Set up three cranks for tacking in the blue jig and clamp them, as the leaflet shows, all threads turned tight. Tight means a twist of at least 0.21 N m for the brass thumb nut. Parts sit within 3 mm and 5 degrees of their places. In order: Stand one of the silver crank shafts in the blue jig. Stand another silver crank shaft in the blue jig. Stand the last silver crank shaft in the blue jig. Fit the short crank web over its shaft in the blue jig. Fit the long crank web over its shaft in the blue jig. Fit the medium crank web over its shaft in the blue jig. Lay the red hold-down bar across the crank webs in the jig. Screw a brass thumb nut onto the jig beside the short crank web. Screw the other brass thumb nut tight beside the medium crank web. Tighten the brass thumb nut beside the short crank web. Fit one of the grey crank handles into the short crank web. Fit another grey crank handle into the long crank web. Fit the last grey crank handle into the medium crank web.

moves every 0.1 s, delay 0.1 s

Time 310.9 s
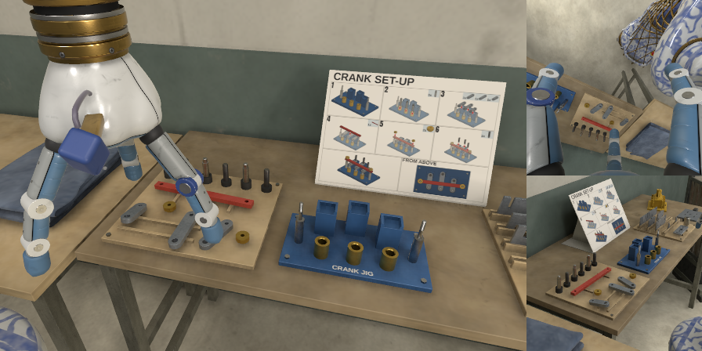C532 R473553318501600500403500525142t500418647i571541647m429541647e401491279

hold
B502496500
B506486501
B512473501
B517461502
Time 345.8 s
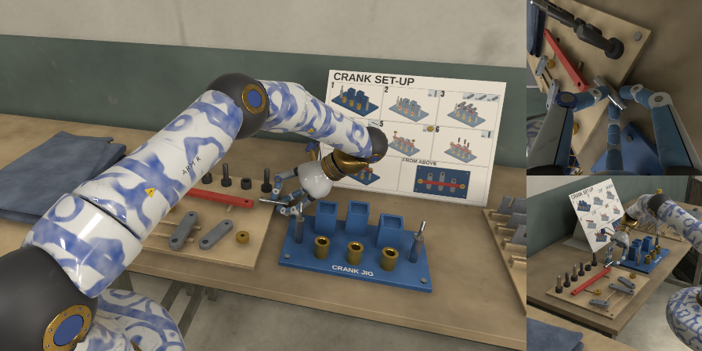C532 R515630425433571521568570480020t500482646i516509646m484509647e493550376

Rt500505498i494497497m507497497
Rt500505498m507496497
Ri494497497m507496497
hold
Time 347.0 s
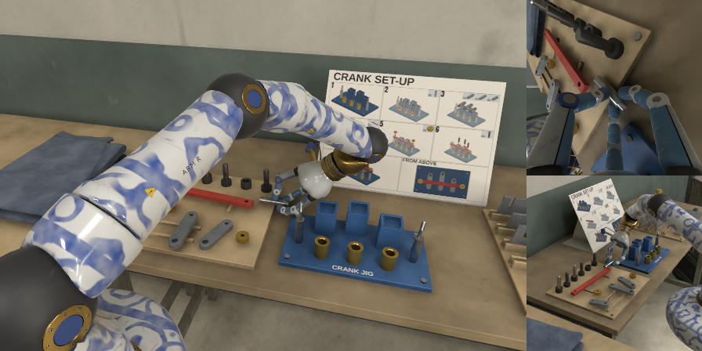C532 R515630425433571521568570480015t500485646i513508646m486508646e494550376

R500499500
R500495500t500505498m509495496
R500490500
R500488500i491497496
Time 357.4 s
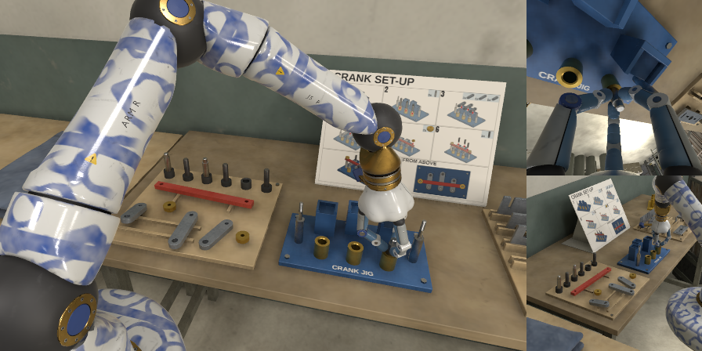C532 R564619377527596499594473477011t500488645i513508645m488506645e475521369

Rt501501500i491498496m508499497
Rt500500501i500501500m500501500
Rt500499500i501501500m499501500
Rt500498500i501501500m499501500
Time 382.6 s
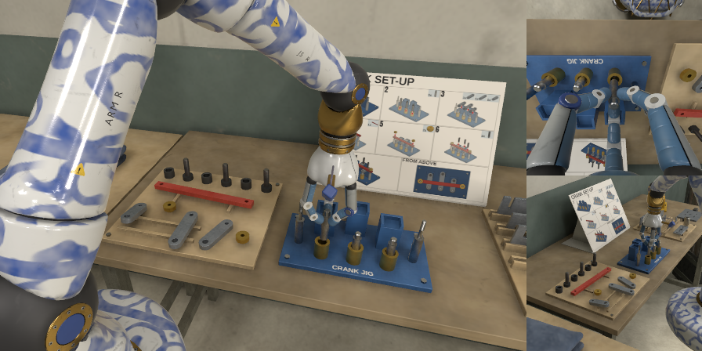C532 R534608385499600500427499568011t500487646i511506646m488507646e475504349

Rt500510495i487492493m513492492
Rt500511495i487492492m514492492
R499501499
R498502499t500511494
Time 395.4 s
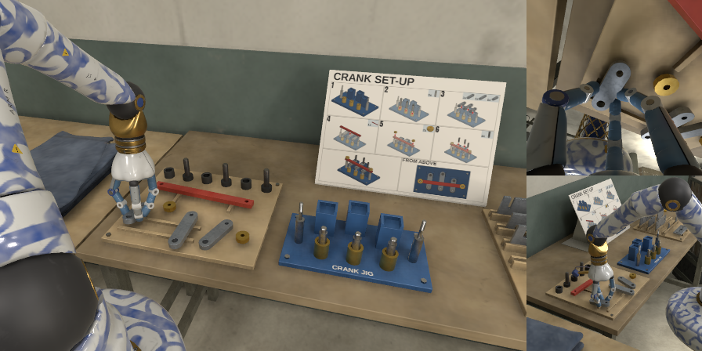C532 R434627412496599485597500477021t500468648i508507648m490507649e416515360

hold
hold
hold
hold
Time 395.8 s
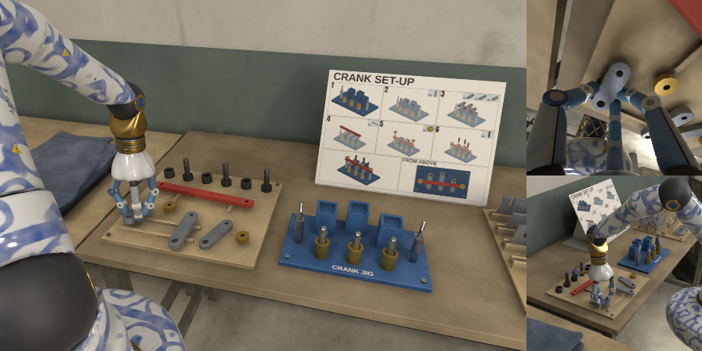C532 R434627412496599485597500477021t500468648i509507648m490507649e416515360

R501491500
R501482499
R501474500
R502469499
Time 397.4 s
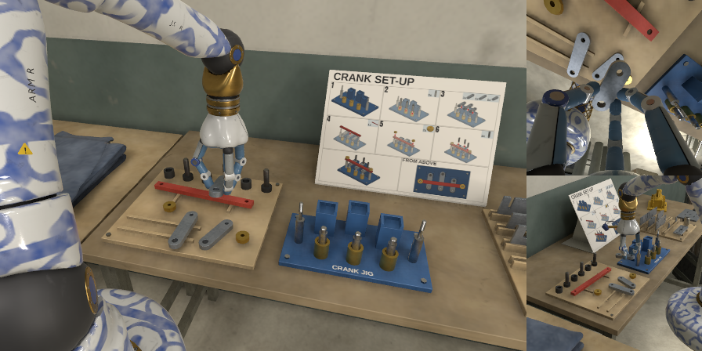C532 R488600400497600491597500476021t500469647i509507648m490508649e440501352

R556500486502500499500e524507512
R556500486503500499500e526509512
R555499486503500499500
R556499486
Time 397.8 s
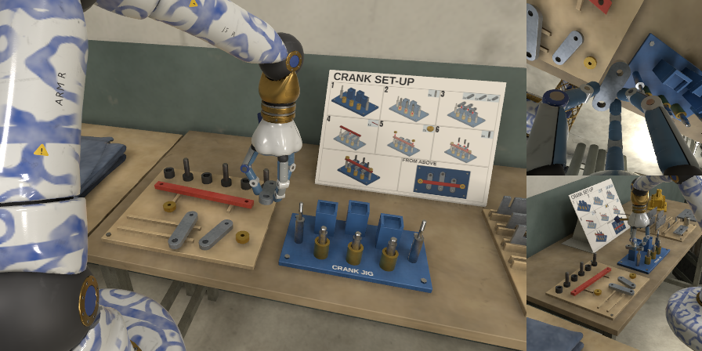C532 R513601395498600494597501477021t500469647i509507648m490508649e451504357

R556500486502500499500
R556500486503500499500
R556499485
R556500485502500499500
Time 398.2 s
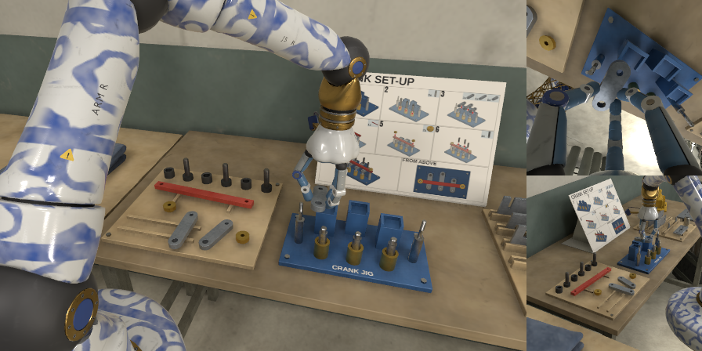C532 R537601390498600497597501476021t500469647i509507648m490508649e466509361

R556502486502500499500
R554504486502500499500
R549511487
R540517490502500499500
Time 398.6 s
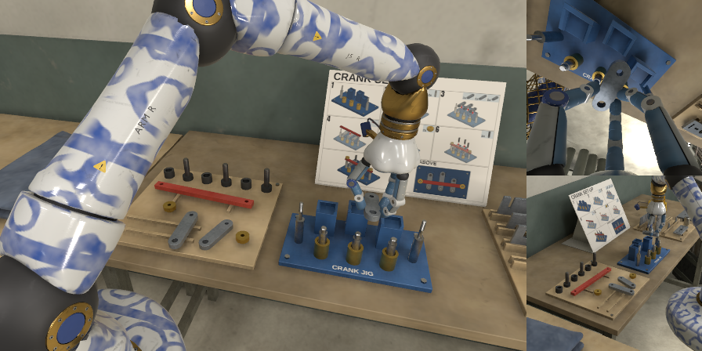C532 R561602384498600499597501477021t500469647i509507648m490508649e484519362

R524519494
R510516498
R502509501
R500503501500500499500
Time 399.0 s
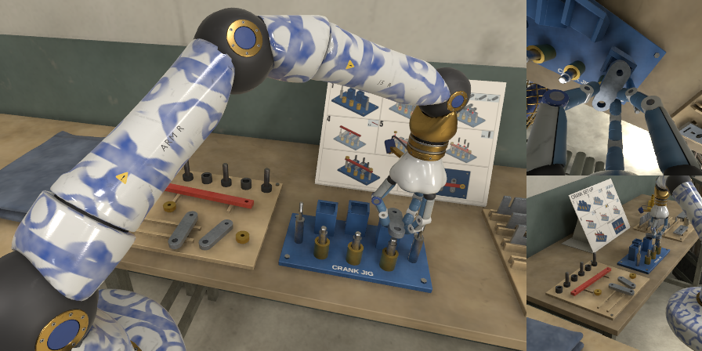C532 R570610382498600500597501477021t500469647i509507648m490508649e495527361

hold
hold
hold
hold
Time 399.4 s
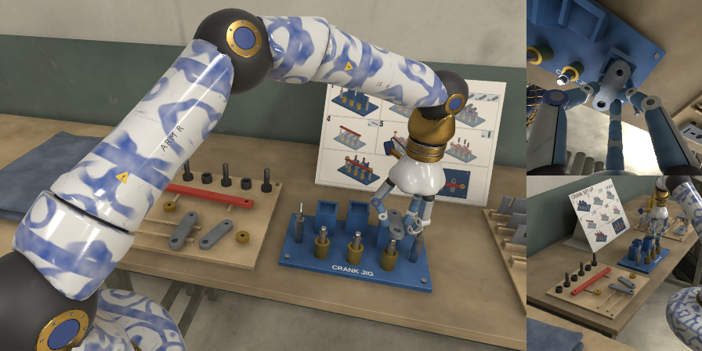C532 R570610382499600500597501477021t500469647i509507648m490508649e494527362

hold
hold
hold
hold
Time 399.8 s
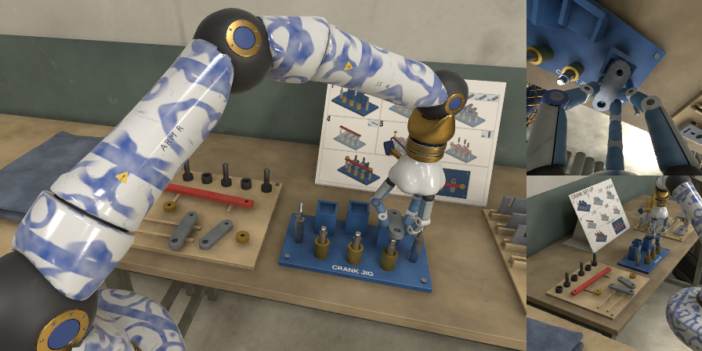C532 R570610382499600500597501477021t500469647i509507648m490508649e494527362

hold
hold
hold
hold
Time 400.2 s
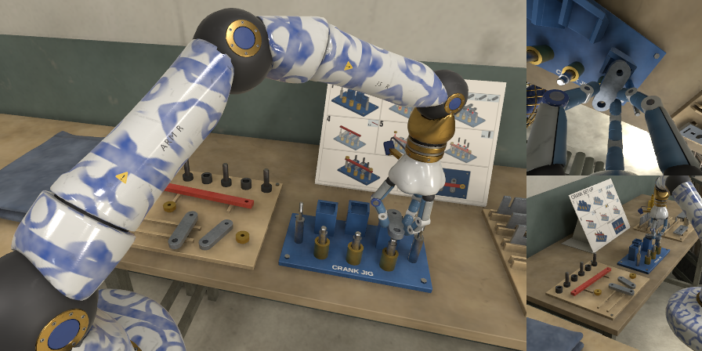C532 R570610382499600500597501477021t500469647i509507648m490508649e494527362

hold
hold
hold
hold
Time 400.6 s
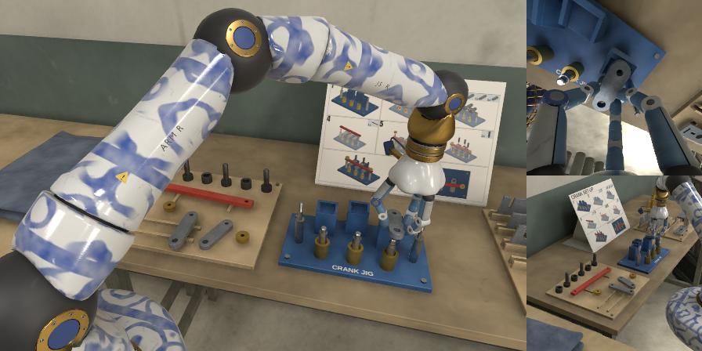C532 R570610382499600500597501477021t500469647i509507648m490508649e494527362

R499499499
R498499497502501499500
R497499496503502498500e492493501
R496500496503502498500e492493501
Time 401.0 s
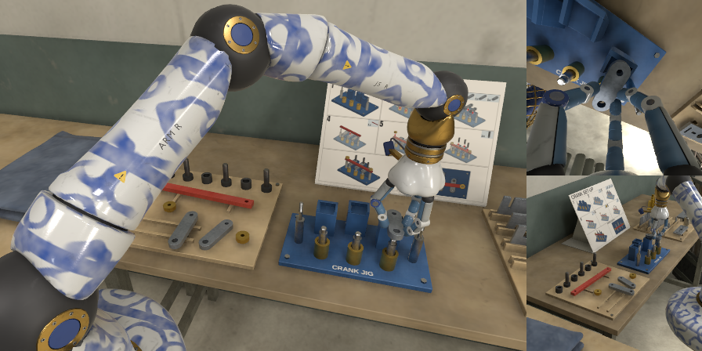C532 R570610382500600502597500476021t500469647i509507648m490508649e494526361

R498501497502501498500
R499502499
R500503500
R500504500
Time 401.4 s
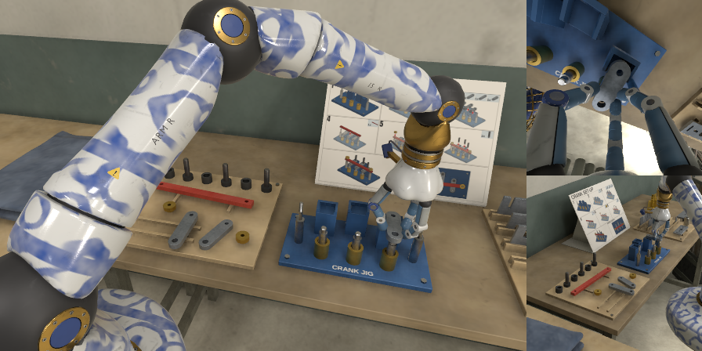C532 R569611381502600504597499475021t500469647i509507648m490508649e491524362

R500504500
R499504500
R500505500
R500505500
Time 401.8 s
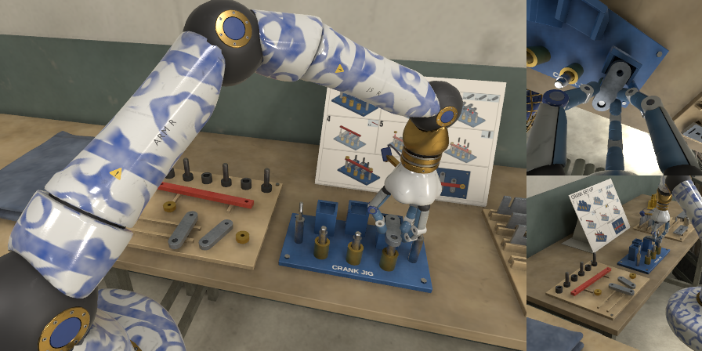C532 R569613381503600504597499474021t500469647i509508648m490508649e492525362

R500503500
R500499500
R500499500
hold
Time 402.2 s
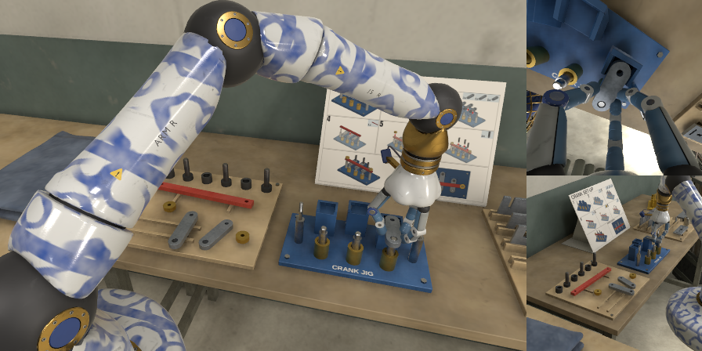C532 R569614381502600504597499474021t500469647i509508648m490508649e492525362

hold
hold
hold
hold
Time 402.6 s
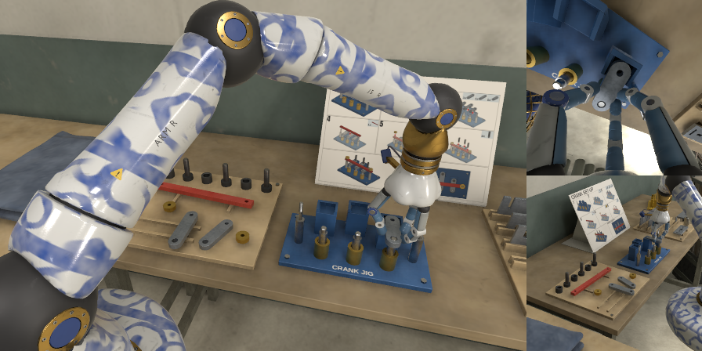C532 R569614381502600504597499474021t500469647i509508648m490508649e492525362

hold
hold
hold
Rt500490500i505503500m498501500
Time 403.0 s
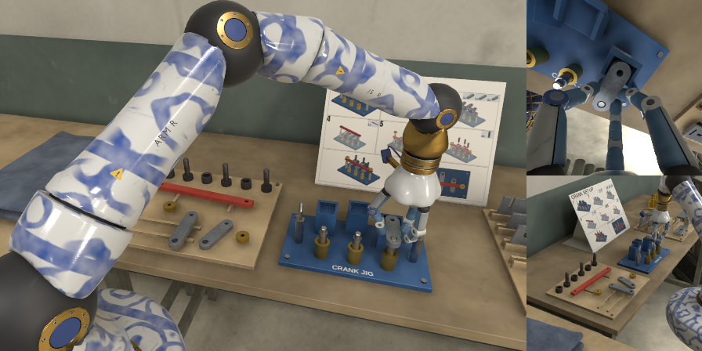C532 R569614381502600504597499474021t500469647i509508648m490508649e492525362

Ri504502500m496502500
Rt500490500i504502500m496503500
R499500500t500491500i503502500m496502500
Rt500497500i501500500m499500500
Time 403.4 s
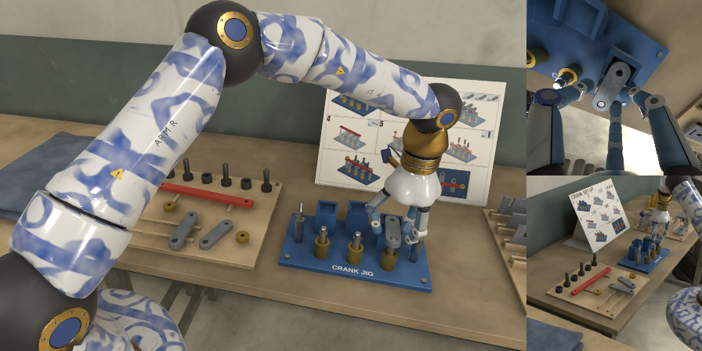C532 R569614381502600504597499474033t500459647i513510648m487510649e492525362

Rm501499500
hold
Rt500501500
Rm500499499
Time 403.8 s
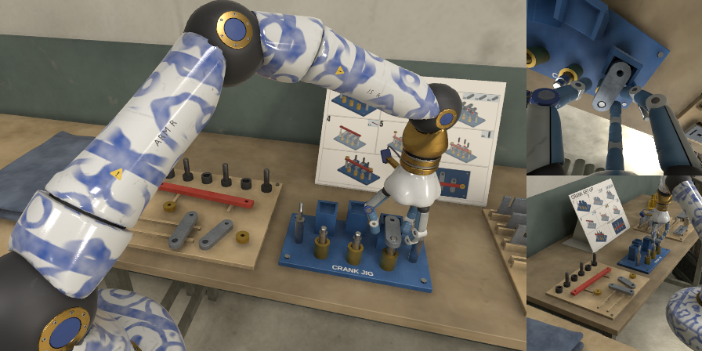C532 R569614381502600504597499474035t500457647i514510648m487510649e492525362

Rm500498499
Rm500497499
Rm500497499
Rm501496499
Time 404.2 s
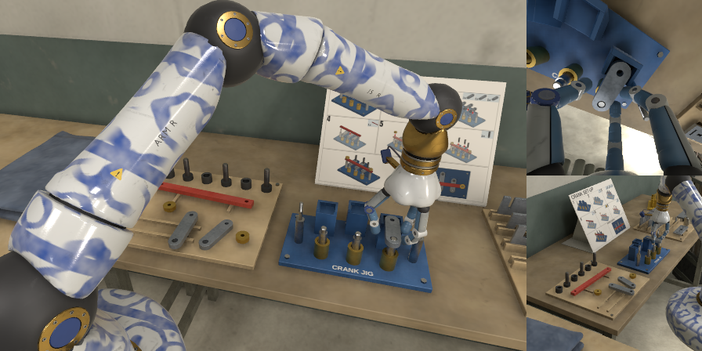C532 R569614381502600504597499474034t500457647i514510648m487509648e492525362

Rm501496499
Rm501497499
hold
Rm501498499
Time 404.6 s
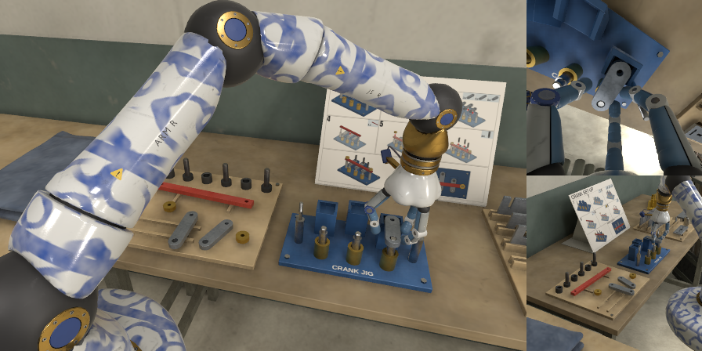C532 R569614381502600504597499474034t500457647i514510648m487508648e492525362

Rm501499499
hold
Rm501500500
hold
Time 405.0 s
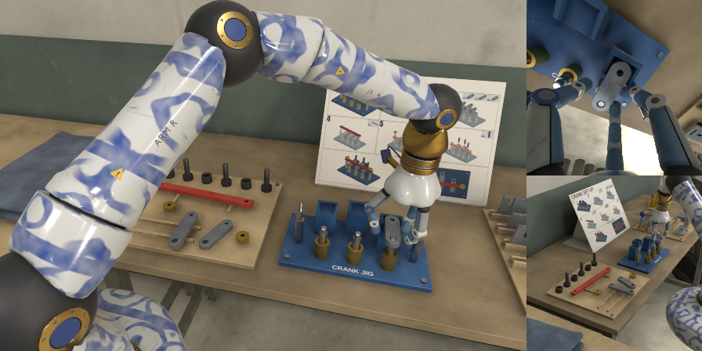C532 R569614381502600504597499475034t500457647i514510648m487509647e492525362

Rm501499501
hold
hold
Rm500498500
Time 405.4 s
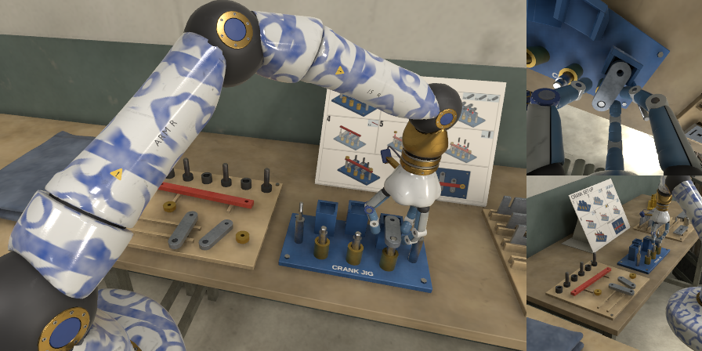C532 R569614381502600504597499474034t500457647i514510648m488509649e492525362

Rm500497499
Rm498498499
Rm496499499
hold
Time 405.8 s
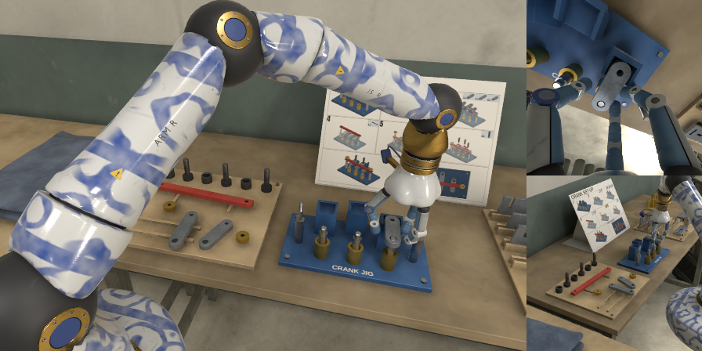C532 R569614381502600504597499475034t500457647i514510648m487509648e492525362

hold
Rm500499500
Rm503499500
Rm505498500
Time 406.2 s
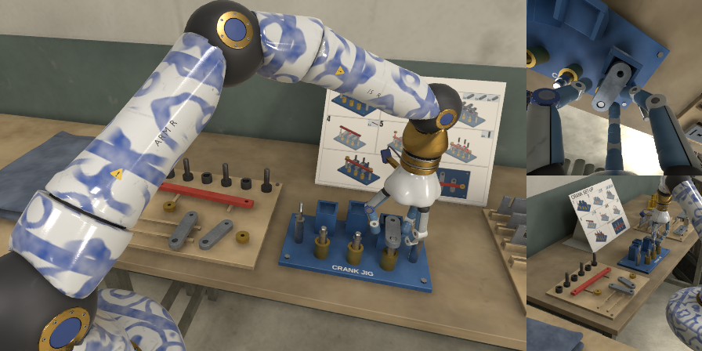C532 R569614381502600504597499475036t500457647i513510648m485509648e492525362

Rm506499500
Rm506498499
hold
Rm501498498
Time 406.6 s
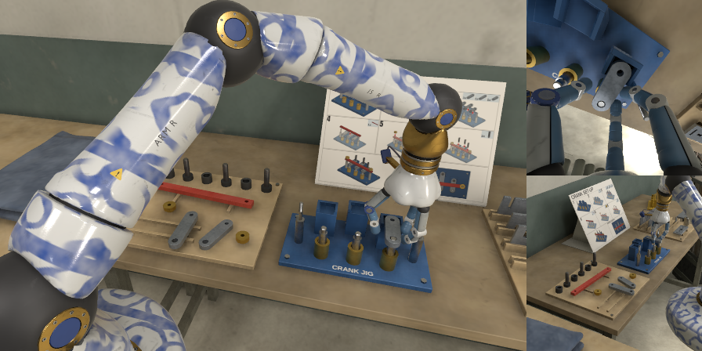C532 R569614381502600504597499474033t500457647i514510648m490509648e492525362

Rm497498499
Rm494498500
Rm493498500
Rm492498501
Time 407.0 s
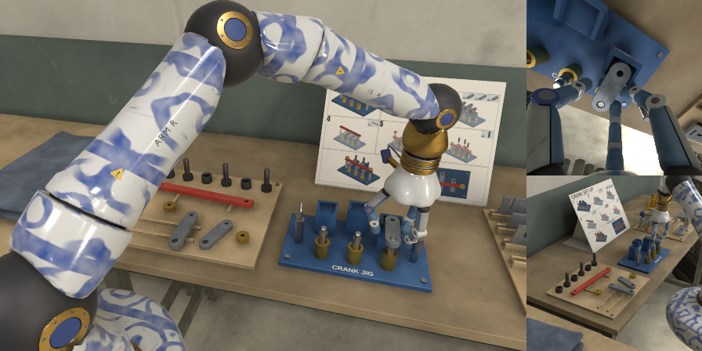C532 R569614381502600504597499475034t500457647i514510648m487509648e492525362

hold
Rm498499501
Rm503499501
Rm506500501
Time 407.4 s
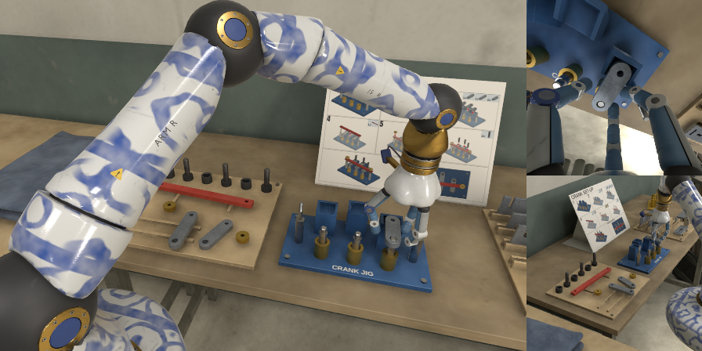C532 R569614381502600504597499475037t500457647i514510648m482509649e492525362

Rm507501500
Rm509500498
Rm506499497
Rm500499499
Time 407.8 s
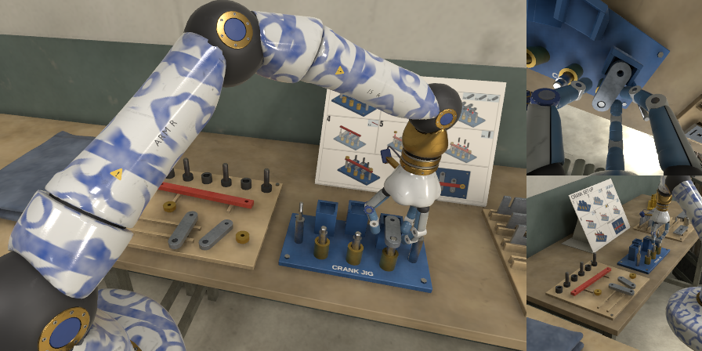C532 R569614381502600504597499474033t500457647i514510648m491510649e492525362

Rm496499500
Rm493498501
Rm492497500
Rm492496500
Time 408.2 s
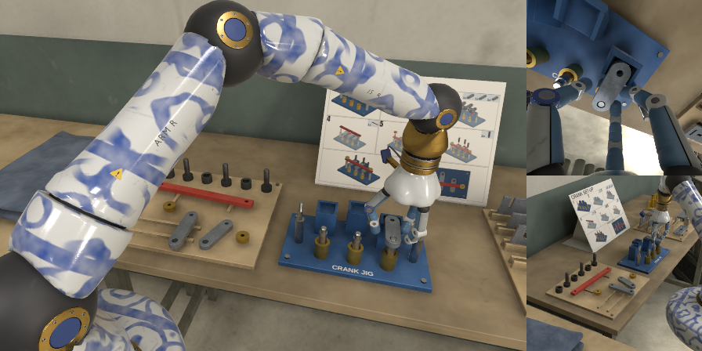C532 R569614381502600504597499474034t500457647i514510648m487509648e492525362

hold
Rm498497500
R499493500m504498500
R499484500m507499499
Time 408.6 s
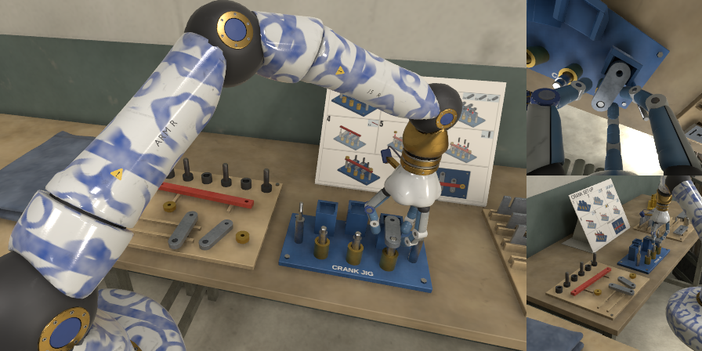C532 R569614381502600504597499475037t500457647i514510648m482508648e492525362

R494478501m508501499
R487476503m508501499
R471479506i501499499m500501499
R455485509m496500500
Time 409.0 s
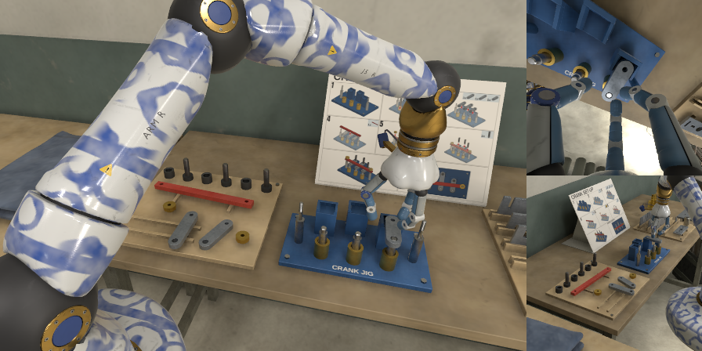C532 R565605382503600504597499475032t500457647i514510648m491509648e488520361

R445491511499500501500i501499499m494500500
R442496512t500500499
R442499512m498500499
R442500513499499501500e460483493
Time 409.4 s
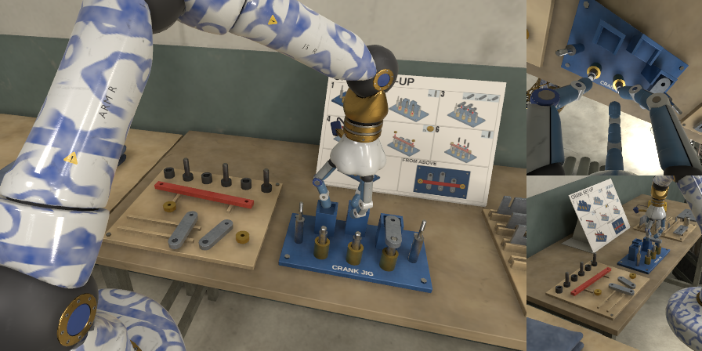C532 R542601386502600504597499474035t500457647i514508647m486509647e471509358

R442499512498499502500
R442499512
R442500512
R443500512499499501500
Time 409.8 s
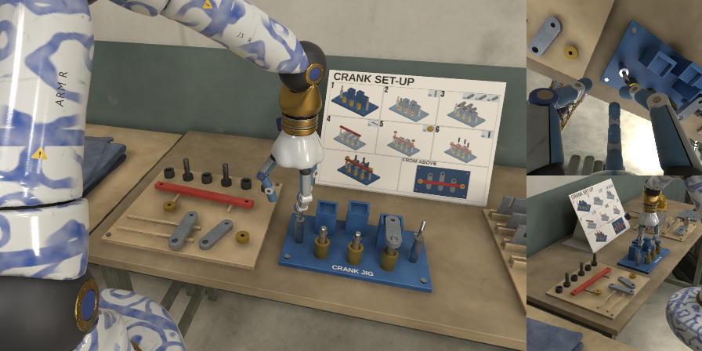C532 R516601390502600503597499475035t500457646i514508647m485509646e455501352

R443499513
R443499513499499502500
R443501512
R443504512499499501500e479496489
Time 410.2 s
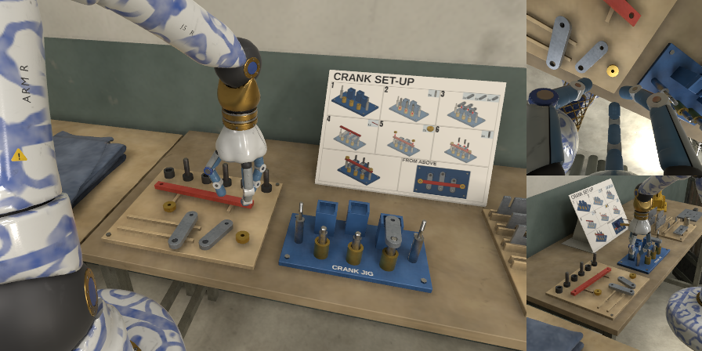C532 R491601395501600502597500477035t500457646i514508647m485509646e444496344

R446512511
R451523510499500501500
R464532507
R479537504
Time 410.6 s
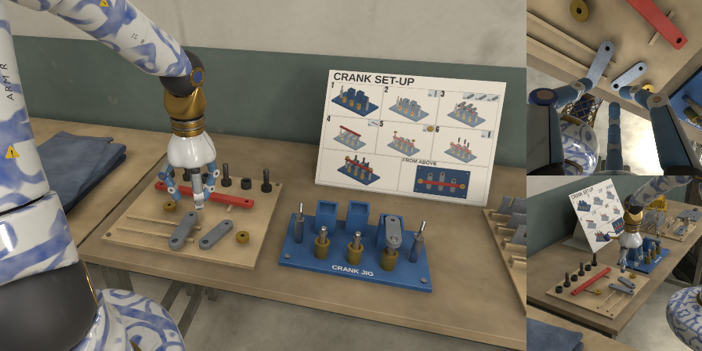C532 R469608398500600500597500477035t500457646i514508647m485509646e436496342

R490532502
R497523501
R500512500
hold
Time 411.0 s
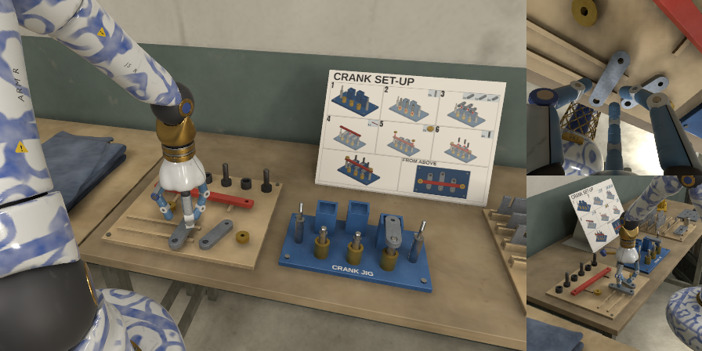C532 R465621399500600500597500477035t500457646i514508647m485509646e432501350

hold
hold
hold
hold
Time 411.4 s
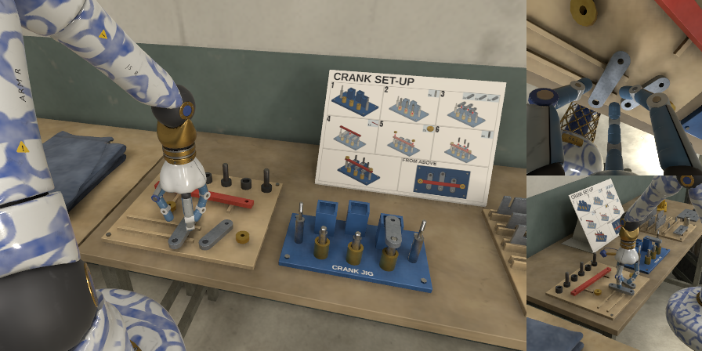C532 R465621399499600500597501477035t500457646i514508647m485509646e432501351

hold
hold
hold
hold
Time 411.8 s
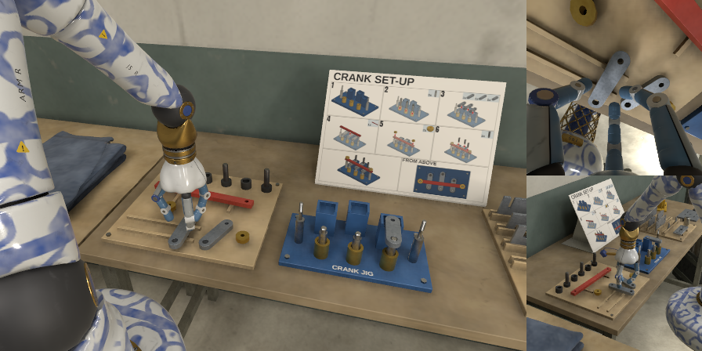C532 R465621399499600500597501477035t500457646i514508647m485509646e433501351

hold
R500507500
R501513500
R501514500
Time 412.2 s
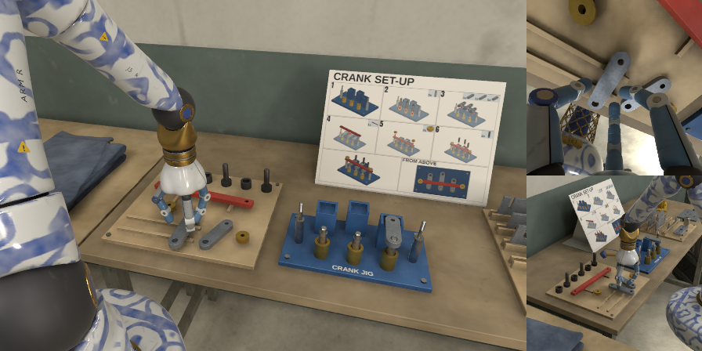C532 R465623399500600500597501477035t500457646i514508647m485509646e433502351

R500511500
hold
R500501500
hold
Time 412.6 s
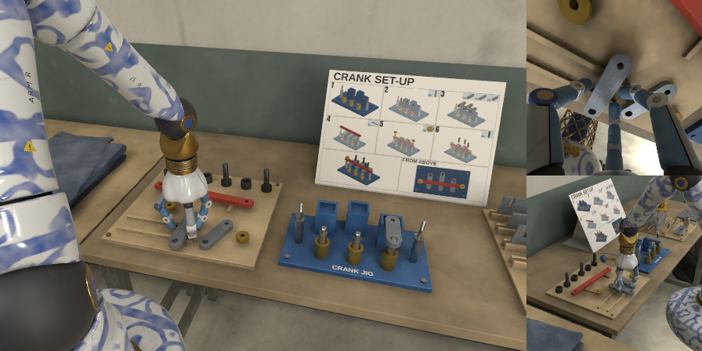C532 R465627399500600500597501477035t500457646i514508647m485509646e433504355

hold
R500500500
Rt500509500i496498500m504497500
Rt500508501
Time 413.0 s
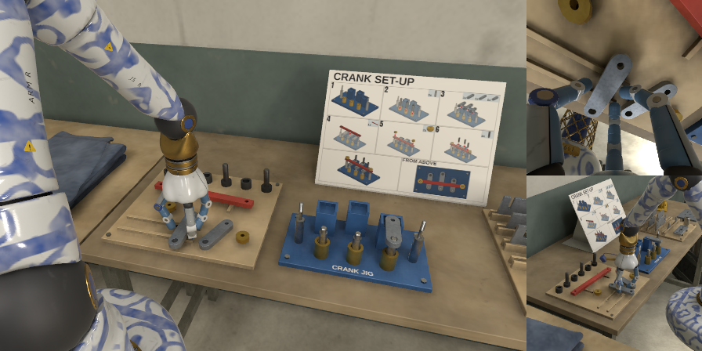C532 R465627399499600500597501477035t500458646i514508647m485509646e433504355

Rt500508501i496498500m504497500
Rt500508500i495497499m504498500
Rt500509500m504498500
Rt500509499i495496499
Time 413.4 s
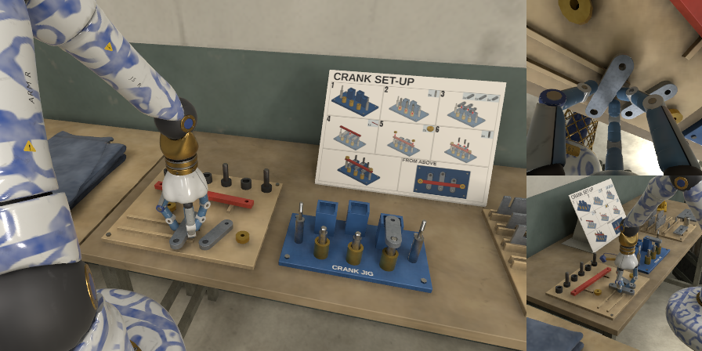C532 R465627399499600500597501477023t500466648i510507647m489507647e433504355

R500500500499500499500t500508499m503496500
Ri497494499m503495500
R500501500500500500500i496491498m503493499
Ri495489496m505491497
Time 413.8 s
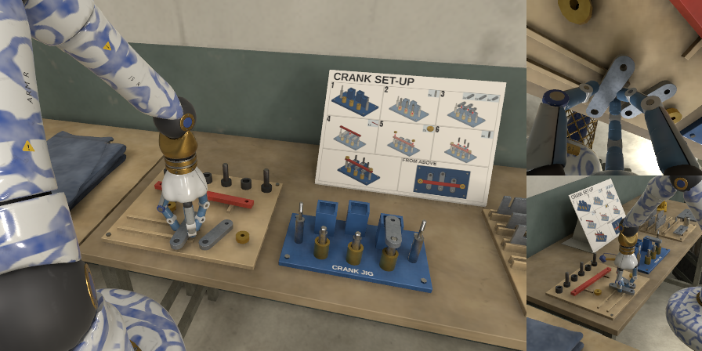C532 R465627399500600500597500477021t500467648i509507648m491507649e432504355

Ri495489495m505489495
hold
hold
Ri499500499m502500498
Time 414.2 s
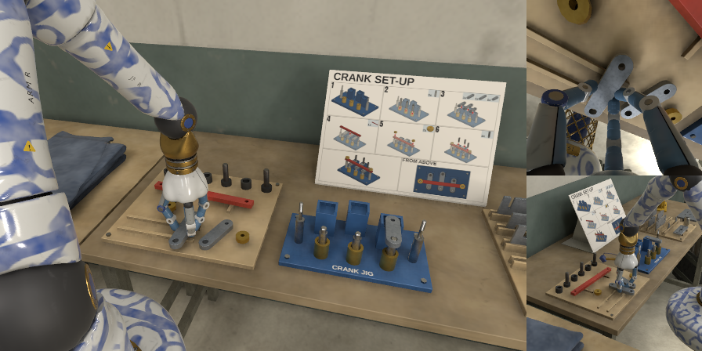C532 R465627399500600500597500477020t500465649i508504648m491504648e433504355

Ri498500498m502501498
Ri498500498m503501498
Ri498496497m504497497
Ri496493496m505494496
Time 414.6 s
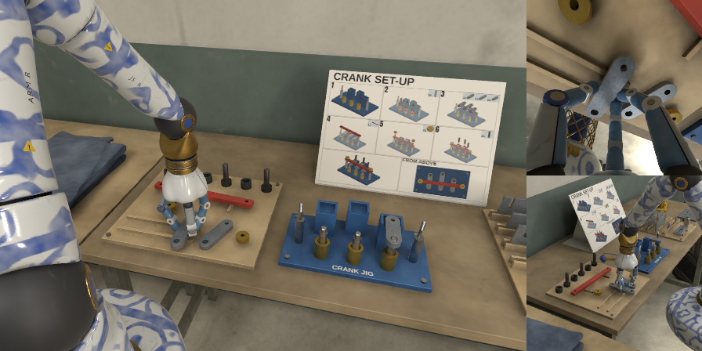C532 R465627399500600500597500477021t500468648i508508647m492508648e433504355

Ri495489496m506490496
Ri497489497m504489496
R500498500
R500491500
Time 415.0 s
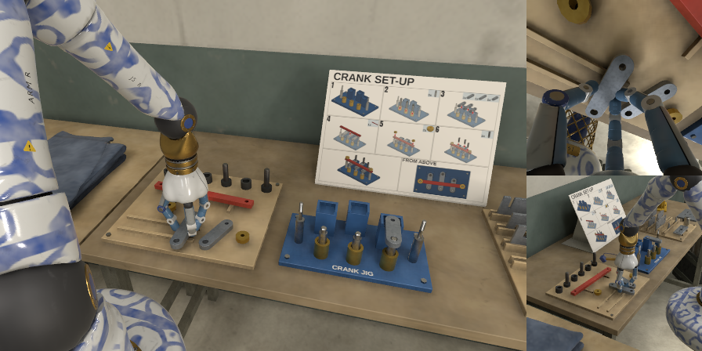C532 R465627399500600500597500477019t500466649i509505647m493505647e433504355

R500482500
R501474500
R503468499
R512460498
